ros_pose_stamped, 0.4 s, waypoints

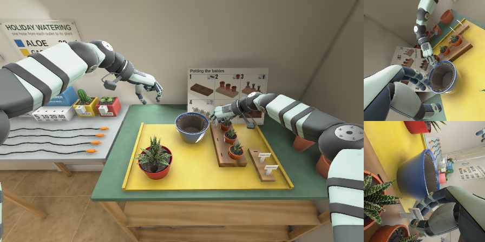R 675 -204 90, 44 6 -90, 7 99 10, 16, tips 12 25 105, 20 54 106, 5 54 105, -8 34 55. L 606 81 262, 6 -8 -99, -28 96 -10, 36, tips 13 -15 104, 20 -64 105, 5 -64 105, -8 -34 55. Base. Camera 142 -5 550, 76 -4 -65, -6 -100 0
right_pose: {position: {x: 0.6755, y: -0.2037, z: 0.0904}, orientation: {x: 0.044, y: 0.973, z: 0.043, w: 0.223}}
right_gripper: {position: 0.0163}
right_thumb: {thumb_x: 0.0125, thumb_y: 0.0247, thumb_z: 0.1046}
right_index: {index_x: 0.0200, index_y: 0.0536, index_z: 0.1055}
right_middle: {middle_x: 0.0052, middle_y: 0.0537, middle_z: 0.1052}
right_ring: {ring_x: -0.0083, ring_y: 0.0337, ring_z: 0.0552}
left_pose: {position: {x: 0.6059, y: 0.0806, z: 0.2621}, orientation: {x: -0.141, y: 0.989, z: -0.046, w: 0.026}}
left_gripper: {position: 0.0357}
left_thumb: {thumb_x: 0.0126, thumb_y: -0.0153, thumb_z: 0.1043}
left_index: {index_x: 0.0200, index_y: -0.0635, index_z: 0.1054}
left_middle: {middle_x: 0.0052, middle_y: -0.0636, middle_z: 0.1049}
left_ring: {ring_x: -0.0082, ring_y: -0.0337, ring_z: 0.0552}
base: {forward: 0.0000, left: 0.0000, turn_left: 0.000}

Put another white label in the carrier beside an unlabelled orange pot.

right_pose: {position: {x: 0.6152, y: -0.2442, z: 0.1412}, orientation: {x: 0.235, y: 0.956, z: 0.033, w: 0.175}}
right_gripper: {position: 0.0180}
right_thumb: {thumb_x: 0.0125, thumb_y: 0.0235, thumb_z: 0.1046}
right_index: {index_x: 0.0200, index_y: 0.0543, index_z: 0.1056}
right_middle: {middle_x: 0.0052, middle_y: 0.0540, middle_z: 0.1054}
right_ring: {ring_x: -0.0083, ring_y: 0.0336, ring_z: 0.0550}
left_pose: {position: {x: 0.6046, y: 0.0803, z: 0.2629}, orientation: {x: -0.141, y: 0.989, z: -0.046, w: 0.026}}
left_gripper: {position: 0.0360}
left_thumb: {thumb_x: 0.0126, thumb_y: -0.0151, thumb_z: 0.1041}
left_index: {index_x: 0.0196, index_y: -0.0636, index_z: 0.1052}
left_middle: {middle_x: 0.0051, middle_y: -0.0636, middle_z: 0.1049}
left_ring: {ring_x: -0.0083, ring_y: -0.0340, ring_z: 0.0546}
